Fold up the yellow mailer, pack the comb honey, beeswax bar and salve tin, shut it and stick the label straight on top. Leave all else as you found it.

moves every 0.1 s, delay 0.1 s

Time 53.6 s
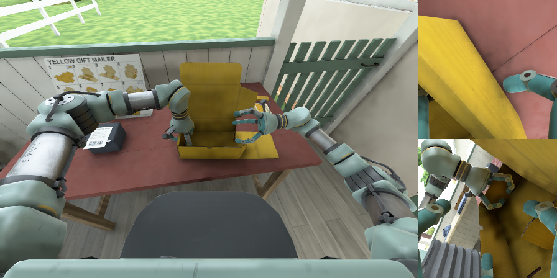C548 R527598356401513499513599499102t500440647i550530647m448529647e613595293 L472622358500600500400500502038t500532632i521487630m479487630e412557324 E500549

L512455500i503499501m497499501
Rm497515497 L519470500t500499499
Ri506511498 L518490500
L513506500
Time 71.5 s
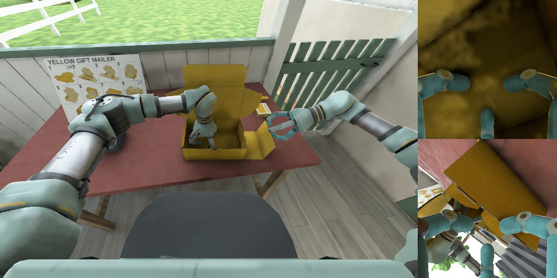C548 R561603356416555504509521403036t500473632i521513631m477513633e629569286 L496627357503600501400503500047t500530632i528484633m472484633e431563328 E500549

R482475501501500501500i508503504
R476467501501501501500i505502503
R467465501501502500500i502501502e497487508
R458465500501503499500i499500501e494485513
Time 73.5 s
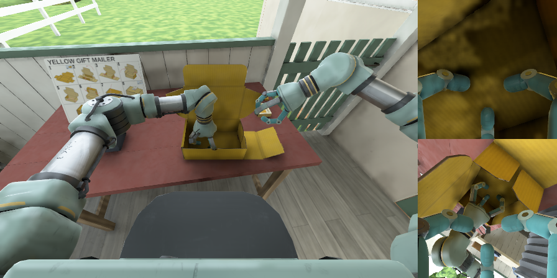C548 R544582356430571510502517401038t500473632i524514633m477513633e626555294 L496627356503600501400503500046t500531632i528484633m472484633e431563328 E500549

R511492499484513493500
R512497497484514494500
R513501495484515496500
R513504494484515496500
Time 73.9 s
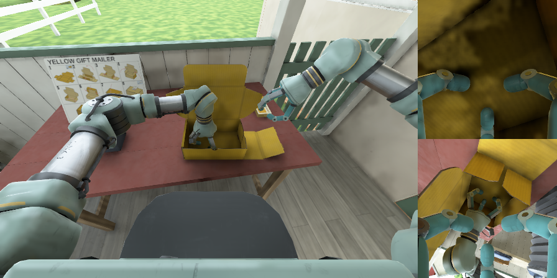C548 R548579356438578507489499401038t500473632i524514633m477513633e624550296 L496627356503600500400503500046t500530632i528484633m473484633e431563328 E500549

R514504494484515497500
R514504494484515497500
R514504494484515497500
R513504493484516496500
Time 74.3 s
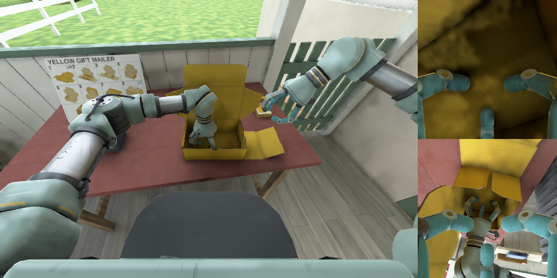C548 R552581354441581503472483406038t500473632i524514633m477513633e625548295 L496627356503600500400503500046t500530632i528484633m473484632e431563328 E500549

R510503495488512497500
Li504494504
R504501499497503499500
hold
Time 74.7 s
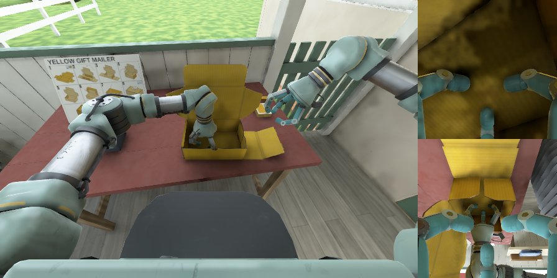C548 R555581352444583500460472413038t500473632i524514633m477513633e625547295 L496627356503600500400503500046t500530632i528484633m473484632e431563328 E500549

hold
R501501500
R504504500498503501500t500494501i505503501m494503501
R514513500490512504500t500491506i512507511m487508511
R526523500482522506500t500484514i512507513m487507513
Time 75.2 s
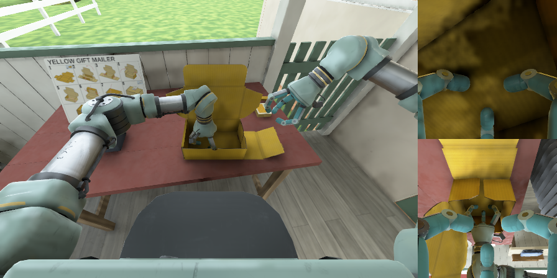C548 R556582352444583500458472414040t500472633i525514633m476514633e625547295 L496627356503600500400503500046t500530632i528484633m473484632e431563328 E500549

R534530501476529508500t500488512i509505510m491505510
R536532501474532509500m497502504
R536533501474533509500t500496503
R533535501474532508500t500499500e510516484 Lm499500501
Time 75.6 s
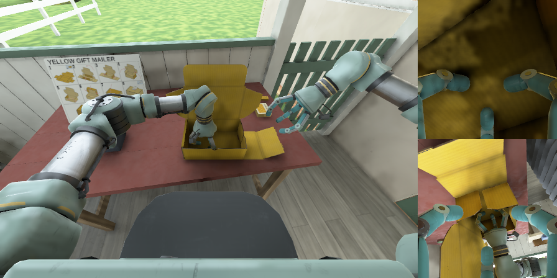C548 R564589352437578498441450437071t500456647i538522646m462522646e629552290 L496627356503600500400503500046t500530632i528484633m473484632e431563328 E500549

R527540503476530507500t500500499e507515488
R519546505477526506500 Li505493504
R511551507479523505500
R502550508482519504500
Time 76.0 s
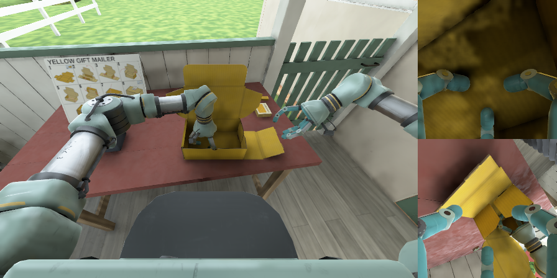C548 R573601353430572499430432476071t500456647i538522646m462522646e631558286 L496627357503600501400503500046t500530632i528484633m473484633e431563328 E500549

R490536506488513502500
R479520503
R471508501
R471501500
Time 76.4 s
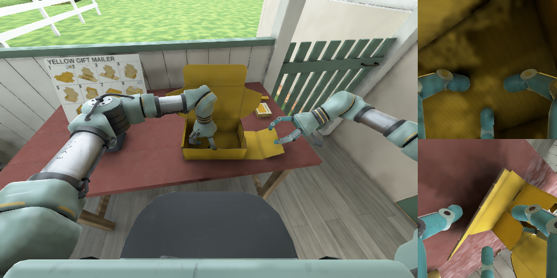C548 R571614355428569500431428499071t500456647i538522646m462522646e629563288 L496627356503600501400503500046t500530632i528484633m473484633e431563328 E500549

R477491500
R484481500500500500500
R487472500
R485467500t500501500
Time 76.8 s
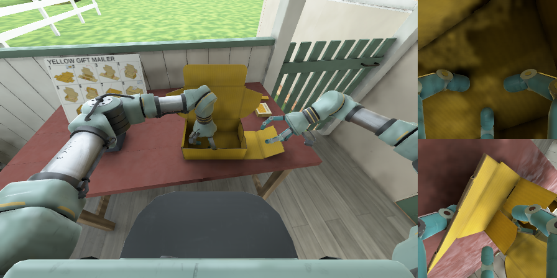C548 R563612355428570500430428500072t500455647i538522646m462522646e628563290 L496627356503600501400503500046t500530632i528484633m473484633e431563328 E500549

R479463500
R471460500
R462459500t500502500
R453461500
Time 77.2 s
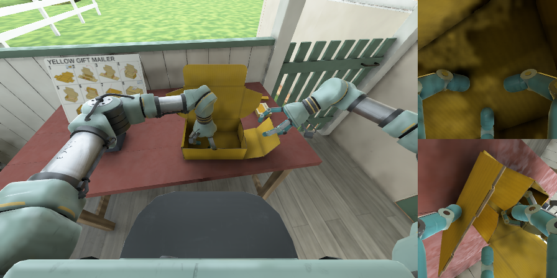C548 R556601355428570500430428500072t500455647i538522646m462522646e627559292 L496627356503600501400503500046t500530632i528484633m473484633e431563328 E500549

R445467500
R441476500t500503499
R440486499
R440494499
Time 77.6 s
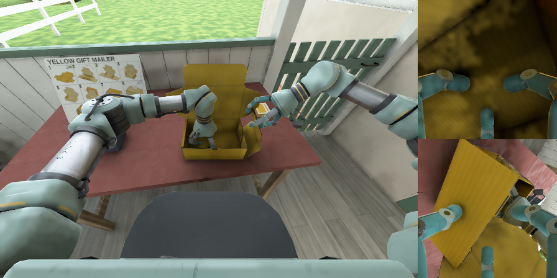C548 R540589356428570500430428500071t500456647i538522646m462522646e622555299 L496627357503600501400503500046t500530632i528484633m473484633e431563328 E500549

R442502499t500502500e472498527
R456505500e478500520 Lm498500500
R492501500
R530494500t500500501
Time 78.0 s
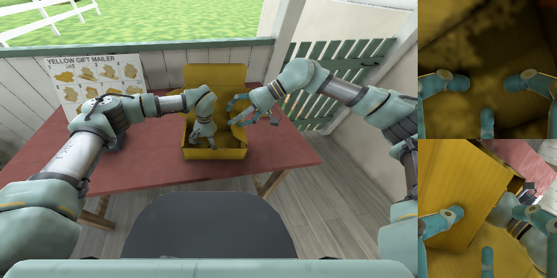C548 R521588355429570500430429500070t500458646i538522646m462522646e614554307 L496627356503600501400503500047t500530632i528484632m473484633e431562328 E500549

R556493500t500499501
R566498500t500498501
R567509500t500498500 Lm500500501
R566515500t500498500
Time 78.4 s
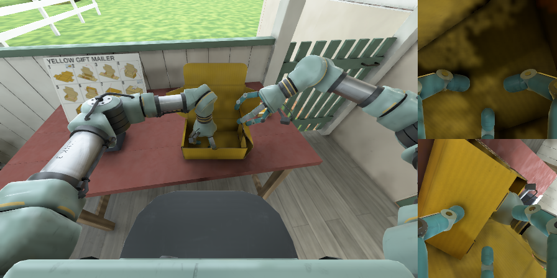C548 R533586355428570500430428500070t500458647i538522646m462522646e620553301 L496626356503600500400503500047t500530632i528484632m471484632e431562328 E500549

R566514500500500499500
R567507500500500496500 Lm501500500
R568499500500500492500
R563494500500500490500
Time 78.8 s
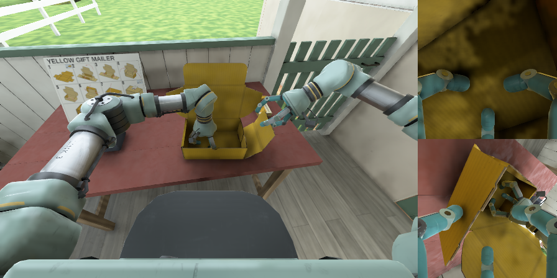C548 R554589356429570500430429500071t500456647i538522646m462522646e627554293 L496626356503600501400503500047t500530632i528484632m471484633e431562328 E500549

R544494499
Lm501499500
R508500499499500498500
hold
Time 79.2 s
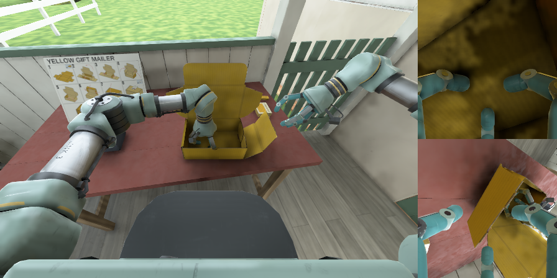C548 R570588355435576501424435500071t500456647i538522646m462522646e630550289 L496626357503600501400503500047t500530632i528484632m472484633e431562328 E500549

hold
R497510502500500502500t500502498i499499498m502499498
R493520502500500505500t500507492i491495488m509495488 Lm501500501
R490529502500500507500t500511489i490494487m510494487
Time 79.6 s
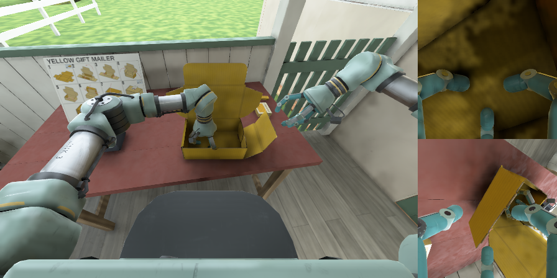C548 R571588355435576500424435500070t500456646i537521646m463521646e630550289 L496626356503600500400503500047t500530632i528484632m472484632e431562328 E500549

R489531502500500508500t500511491i497498498m503498498
R489531502501500508500t500509497i492496499m507496499
R489530502501500507500t500498500i498499497m502499497
R489530501500500506500t500497499i499500495m501500495
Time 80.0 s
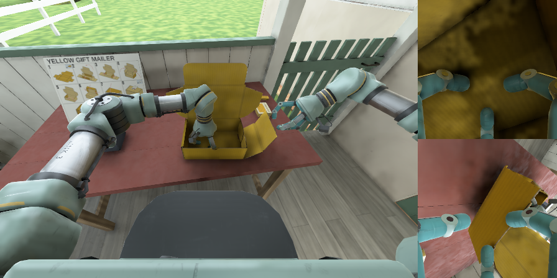C548 R567597356430571500429430500047t500470636i528516638m472516638e629556289 L496626356503600501400503500047t500530632i528484633m473484633e431562328 E500549

R489529501500500505500t500499496i502501497m498501497 Lm501501500
R489529500500501505500
R487525500500500504500
R479512500e495505505
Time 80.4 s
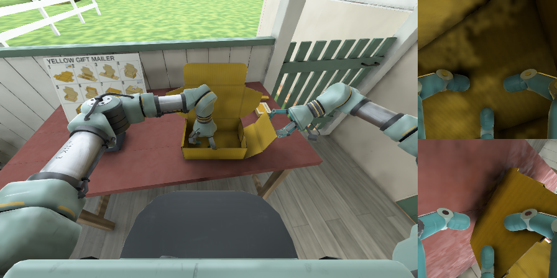C548 R563606356425566500434425500046t500469633i527515633m473516633e628562290 L496626356503600501400503500046t500530632i528484632m473484633e431562328 E500549

R469497500500500500500
R462486500500500498500 Lm499500500
R459482500500500497500
R457484500500500496500
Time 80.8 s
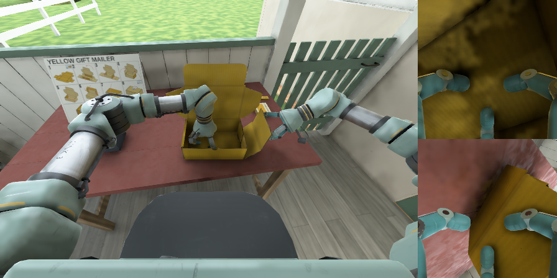C548 R554608357425566500434425500046t500469632i527515633m473516633e626564292 L496627356503600501400503500046t500530632i528484632m473484633e431563328 E500549

R456489500500501495500 Li505494504
R455495500500500493500
R457500500500500491500
R469501500i500501500
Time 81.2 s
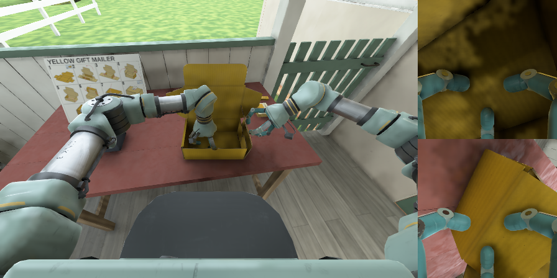C548 R540604357428570500430428500046t500469632i527515633m473515633e621561299 L496627356503600500400503500046t500530632i528484632m473484632e431563328 E500549

R483502500500500495500
hold
Rm500501501
R500502500500500500500
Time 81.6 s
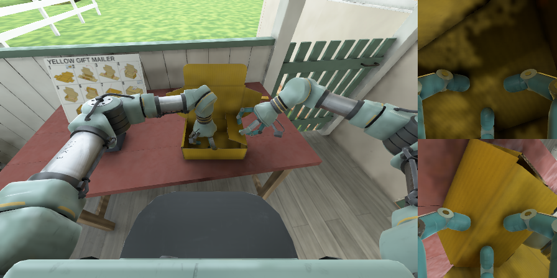C548 R532604357433574500426433500045t500469632i526515632m473515632e617559303 L496627357503600500400503500046t500530632i528484632m473484632e431563328 E500549

hold
R498504499500500495500
R495508498500499485500m499502501
R492513498500499475500 Lm499499501
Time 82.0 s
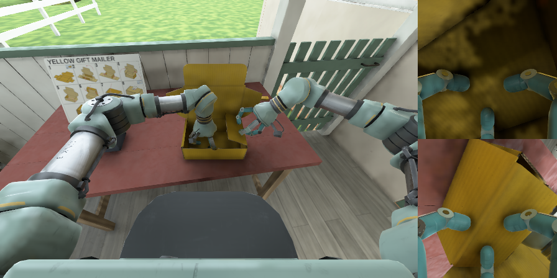C548 R532604357434575500425434500045t500469632i526515632m474515632e617559304 L496627357503600500400503500046t500530632i528484632m473484632e431563328 E500549

R492518498500499469500i501501502m499502502
R494522499500500467500i502501502m499501502
R496526500500500467500
R498529500500500470500m499499501 Li506494504
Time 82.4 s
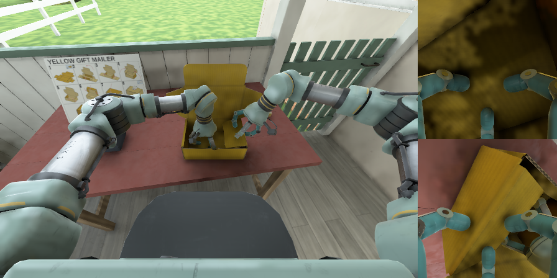C548 R530609356458591500409458499047t500468632i526517632m473517633e608550311 L496627357503600501400503500046t500530632i528484632m473484633e431563328 E500549

R499532501501500475500i498497499m501498499
R501534501501500479500t500504499i494495497m505495497
R503536500500500482500t500507498i491493495m509494495
R503530500500501486500
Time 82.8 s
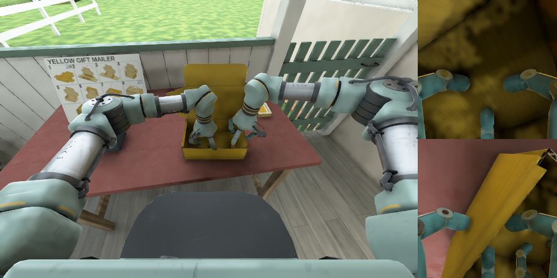C548 R530618356487599500401487499044t500469632i525516632m474516632e596546319 L496627357503600501400503500046t500530632i528484632m473484633e431563328 E500549

R502520500t500504499i497497499m503498499
Rt500504500i499498501m501499501
Rt500502500i501499502m498500502
Rt500502501i502500502m498500502
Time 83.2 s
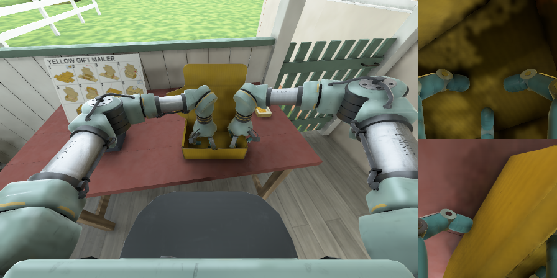C548 R531625357499600500400499500032t500472631i519512629m481512629e590547322 L496627357503600501400503500046t500530632i528484632m473484633e431563328 E500549

Rt500501501i502500502m497501502
Rt500502500i501499501m499500500
R501502499t500507497i494496497m506496497
Rt500512494i487492492m513492492 Lm498499501
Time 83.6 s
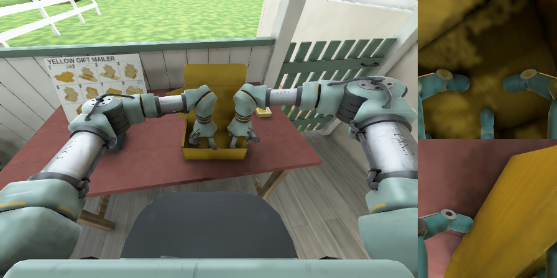C548 R531626357500600500400500500034t500472632i520512631m479513631e589547322 L496627357503600501400503500046t500530632i528484632m473484633e431563328 E500549

Rt500515493i484490489m516490489
Ri488491491m512492491
R499499500t500515494i488491491m512491491
Rm511492492
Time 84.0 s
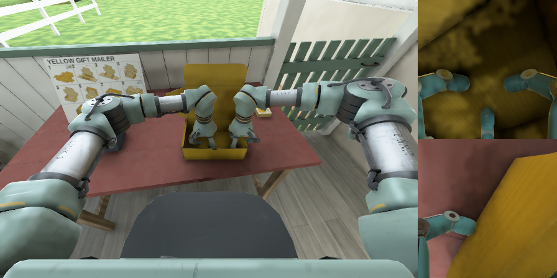C548 R532627356500600500400500500019t500477629i512509628m487509628e589548322 L496627356503600500400503499047t500531632i528484632m472484633e431563328 E500549

Li505495504
R499497500i492493492
hold
R500498500 Lm499499501
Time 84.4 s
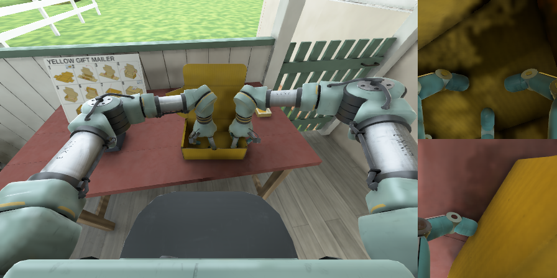C548 R532627356500600500400500500014t500479630i509508628m491508628e589548322 L496627356503600500400503499048t500531632i528484633m472484633e431563328 E500549

R501498500 Li504495504
R501498500 Lt500501503m500499501
R501498500t500515495i489491491m510491491 Lt500501502i504496504
R502499500
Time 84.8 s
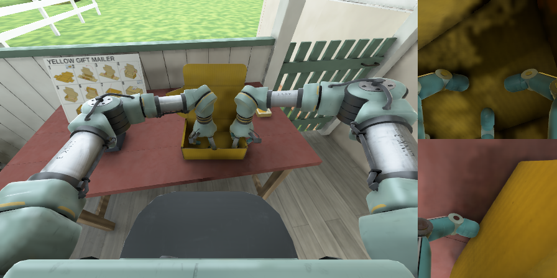C548 R533627356500600500400500500010t500481628i508507627m492507628e590548322 L496627356503600500400503499048t500531632i528483633m472484633e431563328 E500549

R502499500 Lt500501502m500499500
R501500500i488492489m511492490 Li503496504
Rt500510496i489492490
R500500500t500509497i490493491m510493491 Li503497504
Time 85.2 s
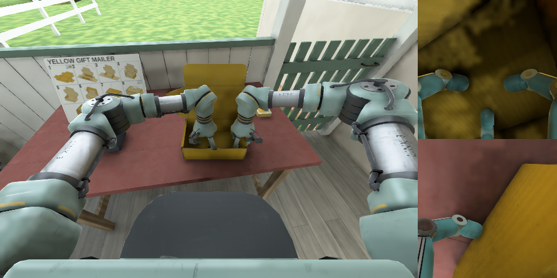C548 R534627356500600500400500500007t500485629i507506629m492506629e591548321 L496627356503600501400503499048t500531632i528483633m472484633e431563328 E500549

Rt500508497i491494492m509494492
Rt500507498i492495493m508494493
Rt500506498i493495493m507495493
Lm500501500
R500501500t500505499m506495494 Lt500501502i503498503
R500504500i493496494m506496494
R500506500 Li502498503
R500508500
R500508500m504495496
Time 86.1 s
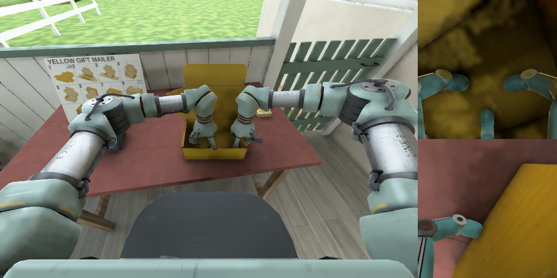C548 R534627356500600500400500500007t500485630i507506628m492507628e591548321 L496627357503600500400503499048t500531632i528483633m472484633e431563328 E500549

Rt500506498m505495496 Li502499503
R500507500t500509497i491496494m507494495
Ri492496495m507495496
hold
Ri493496496 Lt500500502
Rt500506498i495497497m505497497 L500506499
R499505500t500502499i498499499m502499499 L499492499
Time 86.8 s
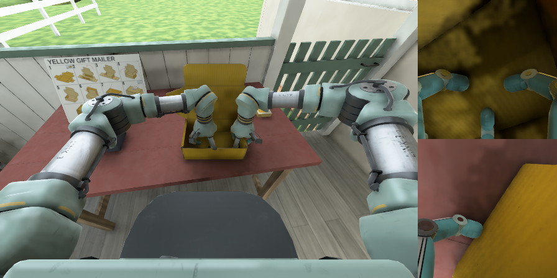C548 R534628357500600501400500500005t500485630i505506628m492506628e591548322 L496627357503600501400503500048t500531633i528483633m472484633e431563328 E500549

R499504500t500499500i501500500m499500500 L498476499
R499502500t500498500i502501500m498501500 L497460498i501500502
R499500499t500497500i503502500m497502500 L496448498t500501499i499501498
R499499499t500496500i504502500m496502500 L496443497i498502497
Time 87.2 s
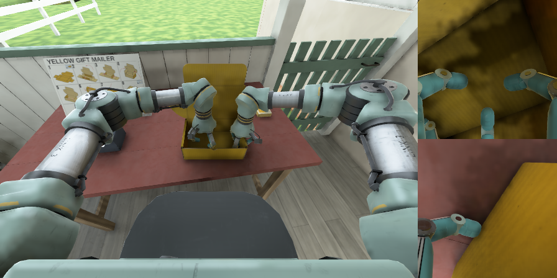C548 R533628356500600501400500500009t500483630i507507628m491507628e591548321 L495619356503600501400503499049t500531634i530483636m472484633e430559328 E500549

R499498499t500487501i517508503m485507503 L496443496
R499496499t500485503i522510504m480509504 L497458496
R499496499t500492502i522510504m480509504
Ri509503502m485507502 L500492498
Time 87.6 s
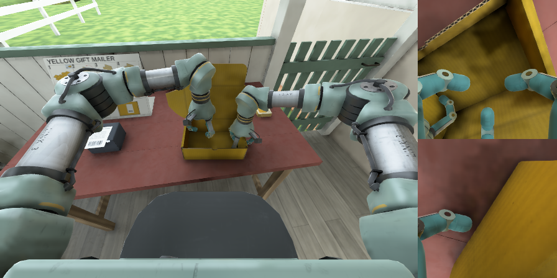C548 R533627356499600500400499500042t500469632i524515631m476515631e591548321 L494603355503600501400503499048t500532633i528484633m472484633e428547328 E500549

R500498500i500499501m490504501
hold
Rt500499501i497498500m502498500
Rt500503499i494497498m511494498
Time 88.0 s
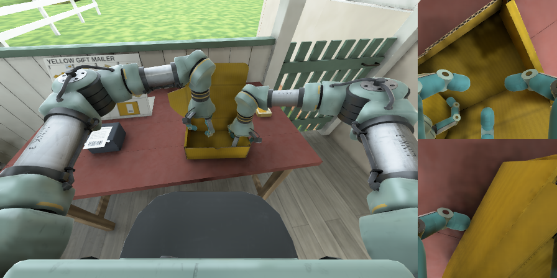C548 R532626356499600500400499500054t500468633i528516633m464520633e591548321 L493602355503600501400503499048t500532633i528484633m472484633e428546327 E500549

R501500499t500506498i491495496m516492496
Rt500507497i491494496m514492496
Ri494496497m509495497
R501500498t500503498i497498500m504497499 L501499498
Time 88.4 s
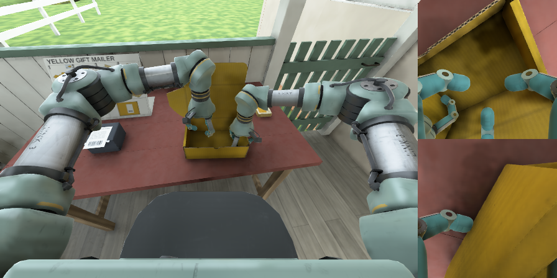C548 R532626356499600500400499500033t500473632i520512629m479512629e591548321 L493602355503600501400503499048t500532633i528484633m472484633e428546327 E500549

R501499498t500504499i497498501m504498500
Rt500503500i499500502m501499502
Ri501500502
Rt500502500i501500501
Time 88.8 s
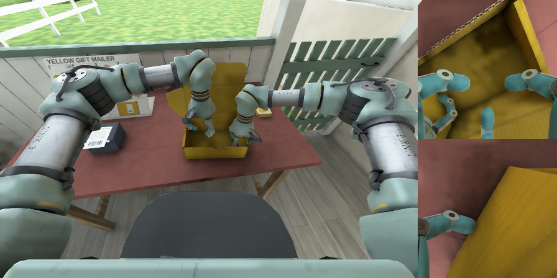C548 R533626356499600500400499500028t500475632i518511630m482511630e591547321 L493602355503600501400503500048t500532633i528484633m472484633e428546327 E500549

hold
Rt500501500i500500501m500500501
Ri501500501m499500501 L503511500500500501500
L508529500500499502500
Rt500501500 L510548500499499503500
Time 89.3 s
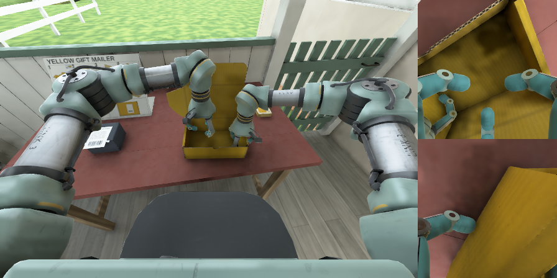C548 R533626356499600500400499500029t500475632i519511632m481511632e591547321 L494603355502600501400502499048t500532633i528484633m472484633e428546328 E500549

L509560500t500500499
L505561500
L502554499
R501497499500499500500 L501539499
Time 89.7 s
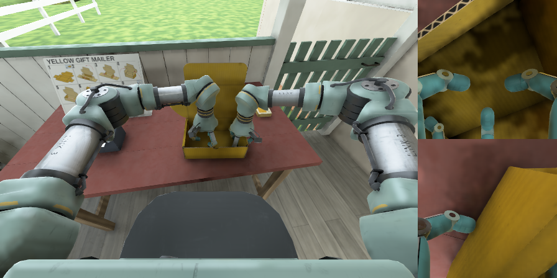C548 R532626356499600500400499500029t500476633i519511632m481512632e591547321 L496621355500600499400500499048t500532632i528484633m472484633e432556328 E500549

R501491498e499491500 L501522499
R501485498i501500501e498486500
R501482499500498500500i501500500 Li500499501
R501483499 Lt500500501
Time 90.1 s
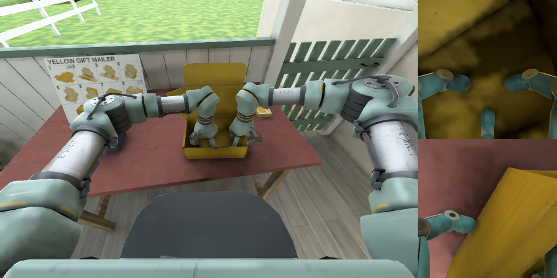C548 R533624356500600500400500499031t500475633i519513633m480513633e591546321 L496627355501600500400501499047t500532632i528485631m473485631e433562328 E500549

R501487500
Li500498503m499498503
R502491500 Lt500500501i499498504m499498504
Li499497504
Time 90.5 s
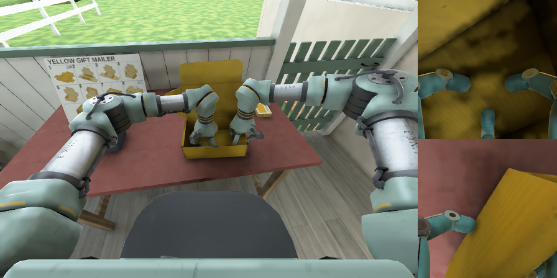C548 R532621356500600500400500498033t500476633i520515634m480514634e591543321 L496626356501600500400501499047t500532632i528485630m473485630e432562328 E500549

Li499497505m499497505
Lt500500501
Li499496506m498497506
R502493500 L499514498500499503500m498496506
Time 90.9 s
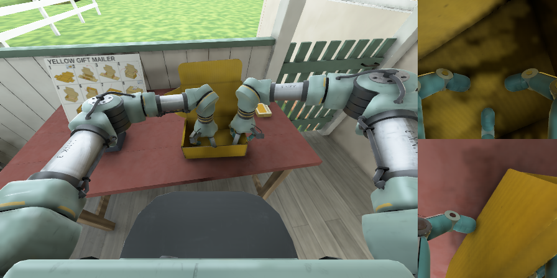C548 R533621356500600500400500498033t500476633i519515634m480515634e591543321 L497626356502600500400502499047t500532633i528485631m473485631e432562328 E500549

L499516498500499504500
R502492500 L499517498i499495506
R502491500 L500519499499500505500
Rm501496497 L500520499t500500499i500495506m497495505
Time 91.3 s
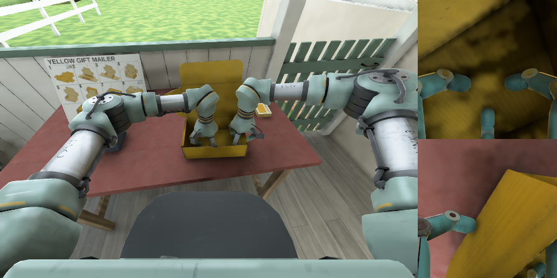C548 R533620356500600500400500498032t500476633i520514633m480514634e591543321 L496627355500600501400500498047t500532633i527484633m473484633e432561328 E500549

R502497499 L500516498499500504500m498497503
Li502495505
Li503495505m498496504
hold
Rt500493500i507503500m494503500 Li504495505m498495504
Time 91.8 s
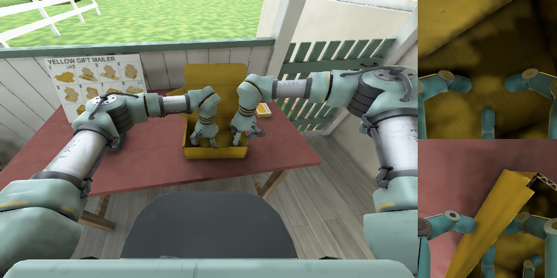C548 R533618356500600500400500498031t500476633i520512632m480512633e592541321 L496627356499600500400499498046t500532632i526485632m472485632e434562329 E500549

hold
R501505501t500499500i502500500m498500500 Li505494506
Rt500498500i504501500m496501500 Lm497495505
Rm496501500 Lt500500501i505494506
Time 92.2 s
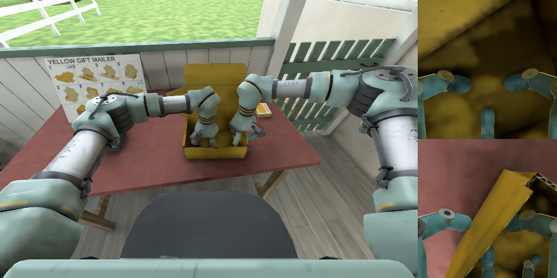C548 R533618356500600500400500498042t500471633i525515632m476515632e592541321 L496627356499600501400499498046t500532632i526484632m473485632e434562329 E500549

Ri504501500 Li506494506
Rm497501500
Rm498500500 Li507494506m497495505
Rt500505500i495496500m505496500 Li507494507
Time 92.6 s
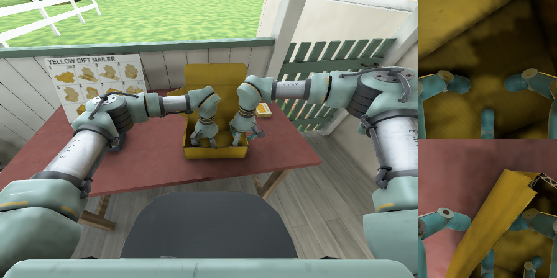C548 R533619356500600500400500498047t500469633i528516632m472516632e592542321 L496627356499600500400499498046t500531632i526484632m473484632e434562329 E500549

Rt500510500i490494500m511494500 L500514499
R502502500t500510500i490494500 Lt500501501i508494507m496494506
R503502500t500512500i489494500m511494500 L499513499
R503503500t500500499i498499499m502499499 L499512499i508494507
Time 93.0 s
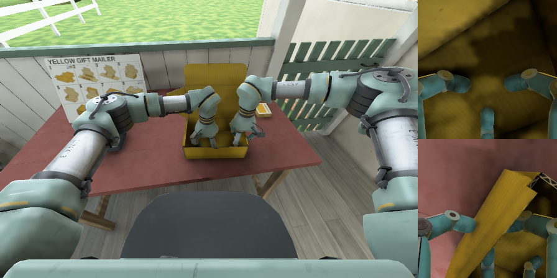C548 R533619356500600500400500498031t500477633i521512633m480512633e592542321 L496627356498600500400498498046t500531633i526484632m473484632e434562329 E500549

Rt500504496i493495494m507495494 Lt500501500i508494507
R501503500t500509492i487492488m513492488 L499511498i508494507m494494505
R502502501t500512492i485491487m515490487
R502502501t500513493i488492492m512492492 L500510498i509494506
